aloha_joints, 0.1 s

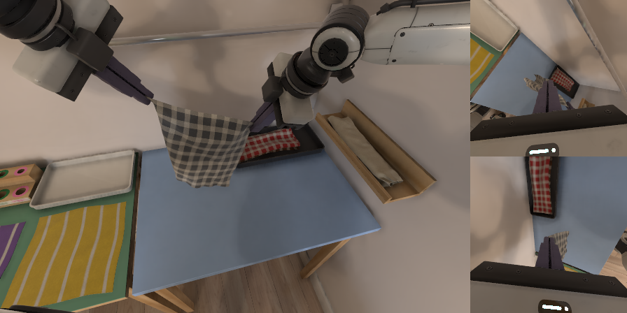R joints 111 23 -110 95 98 -49 -37, 542 17 271, 32 39 -87, -88 -22 -42, 2. L joints 112 65 -83 125 88 -84 -51, 468 231 380, 53 -13 -84, 77 -35 54, 2. Torso joints 387. Base. Head 8 48. Camera 148 11 594, 66 9 -74, 14 -99 0
[1.949, 1.132, -1.457, 2.183, 1.538, -1.461, -0.888, 0.02, 1.939, 0.405, -1.911, 1.659, 1.716, -0.864, -0.642, 0.02, 0.387, 0.000, 0.000, 0.000, 0.140, 0.839]

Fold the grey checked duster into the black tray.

[1.937, 1.082, -1.478, 2.194, 1.462, -1.485, -0.723, 0.00, 1.969, 0.402, -1.928, 1.654, 1.672, -0.886, -0.625, 0.00, 0.387, 0.000, 0.000, 0.000, 0.140, 0.839]
